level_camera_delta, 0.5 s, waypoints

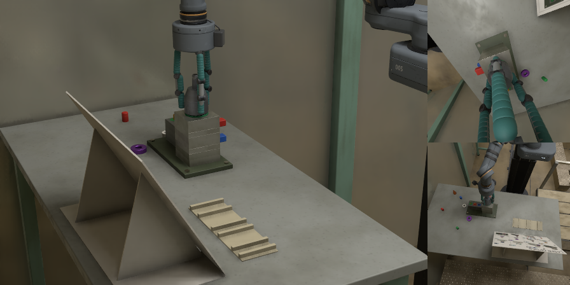R -54 561 1641, 0 100 -1, -65 0 -76, 56. Camera 719, -1 38 93, 100 2 0

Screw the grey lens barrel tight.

R501501501501625499491
